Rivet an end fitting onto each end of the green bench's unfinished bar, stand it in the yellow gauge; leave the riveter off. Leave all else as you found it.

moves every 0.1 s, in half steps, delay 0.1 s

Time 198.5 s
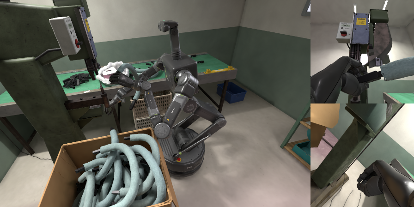C535 R382715514473595483419469450000t515540624i521552626m504550625r487551622l472553610e465662591 L424603472410521538536586537015t515471625i528444624m504439625r488435621l472442609e502659402

R545612495503500494500t501506498i499495498m500498499 L494476471484484514500e501486482
R549610497503500492500t501511496i499493497m500497498 L496478473486484514500i497518492e502486484
R555610498505500493500t501511496 L497480477484484514500t512452472i498517492e502490488
R559606497505500495500t501503499i500497499m501500500 L499482482484486514500i499516493r501505499
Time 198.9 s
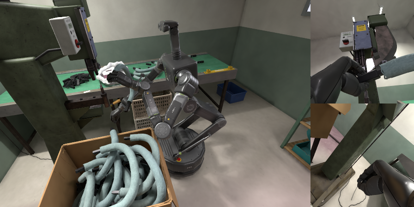C535 R391739513478597486418474449000t515542624i521551625m504549624r487551622l472553610e472671585 L422599466404515525522593528015t517471625i519442624m504439625r487437620l472442609e503656399

R565610496505500495500m500500501 L498484484488488510500
R565606498505502495500 L500486486493490507500
R569606498505502493500 L502488486495492505500t509454474
R569602498503500492500m500500499 L504488488497494506500
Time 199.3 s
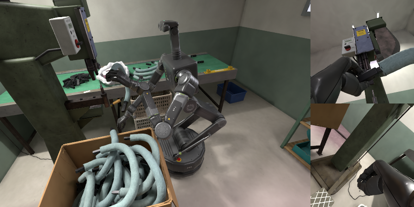C535 R404762513483598489417480449000t515541624i521551626m504549625r487551622l472553610e483680575 L422596462402511516514597520014t519469624i518440624m504439625r488438620l472442609e503655398

R549568499503500496500 L503488492497496506500t507455474i502519492r500504499
R524528500 L501492494495496505500
L501494496497496504500t506455475i501520492
hold
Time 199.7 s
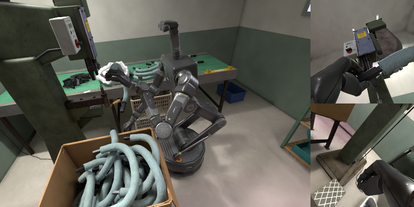C535 R413774512485598491416483448000t515541624i521551626m504550625r487551622l472553610e487683569 L422594460401507512509598516014t520469624i520440625m504439625r488438621l472442609e503655397

hold
Rt500503499i500497499 L502496502502500500500t505455475m501516492r500505499
hold
R498496502
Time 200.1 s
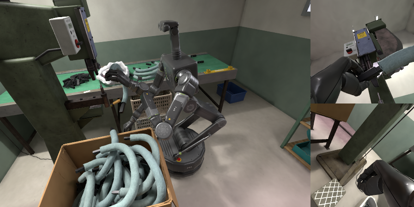C535 R413774512485598491416483448000t515541624i521551626m504550625r487551622l472553610e487683569 L421594460401507512509598516014t519468624i518440625m504439625r488438621l472442609e503655398

L504498501r501506498
hold
R500498502 Lt505456475r501507498
hold
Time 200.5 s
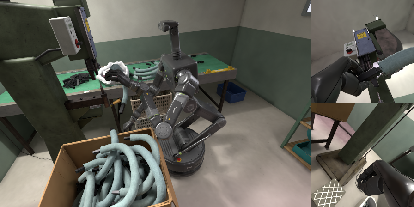C535 R412773512485598491416483449000t515541624i521551626m504550625r487551622l472553610e487683570 L422594460401507512509598516015t518469624i518440625m504439625r488438621l472442609e503655398

hold
hold
Lt504456476e496486489
Le492458472
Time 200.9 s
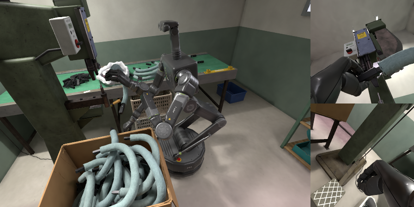C535 R412773513485598491416483449000t515541624i521551626m504550625r487551622l472553610e487683570 L422594460401507512509598516015t518469624i518440625m504439625r488438621l472442609e503654397

Le488436460
Le488428460
Lt503455475e487426466
Le488426472
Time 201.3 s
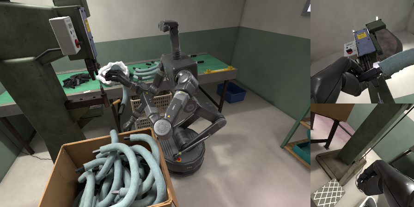C535 R412773513485598491416483449000t515541624i521551626m504550625r487551622l472553610e487683570 L422594460401506512508598516015t517469624i518440624m504439625r488437622l472442609e501640389

Le488426476
Le489426480
Le488426484
Le489428490
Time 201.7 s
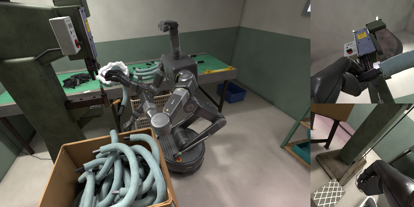C535 R412773513485598491416483449000t515541624i521551626m504550625r487551622l472553610e487683570 L422594460401506512508598516015t515469624i518440624m503438625r488436622l472442609e499625384

L502496502e489428494
Le488426500
Le490426500
Le491428503
